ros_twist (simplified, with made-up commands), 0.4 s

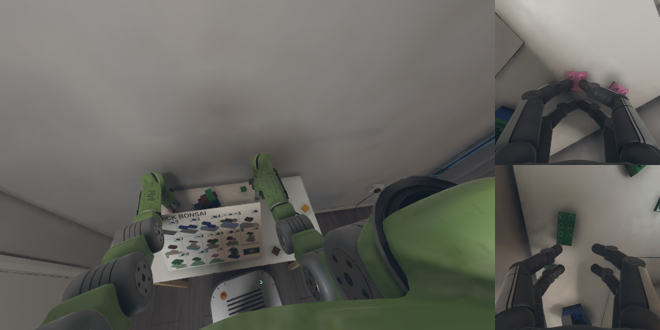R 508 -202 70, -1 1 -100, -100 10 1, 44, tips 18 -30 147, 18 30 146, -18 30 147, -18 -30 147. L 580 249 21, 0 0 -100, 77 64 0, 7, tips 18 9 146, 18 -14 146, -18 -5 144, -18 8 145. Base. Camera 105 -21 911, 57 -17 -81, -29 -96 0

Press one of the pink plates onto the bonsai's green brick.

right_twist: {linear: {x: 0.001, y: 0.003, z: 0.001}, angular: {x: 0.00, y: 0.00, z: 0.00}}
right_gripper: {position: 0.044}
right_thumb: {thumb_x: 0.000, thumb_y: 0.000, thumb_z: 0.000}
right_index: {index_x: 0.000, index_y: 0.000, index_z: 0.000}
right_middle: {middle_x: 0.000, middle_y: 0.000, middle_z: 0.000}
right_ring: {ring_x: 0.000, ring_y: 0.000, ring_z: 0.000}
left_twist: {linear: {x: 0.000, y: -0.003, z: 0.010}, angular: {x: 0.00, y: 0.00, z: 0.02}}
left_gripper: {position: 0.000}
left_thumb: {thumb_x: 0.000, thumb_y: 0.004, thumb_z: 0.001}
left_index: {index_x: 0.000, index_y: -0.004, index_z: 0.000}
left_middle: {middle_x: 0.000, middle_y: -0.004, middle_z: 0.003}
left_ring: {ring_x: 0.000, ring_y: 0.003, ring_z: 0.002}
cmd_vel: {linear: {x: 0.000, y: 0.000}, angular: {z: 0.000}}
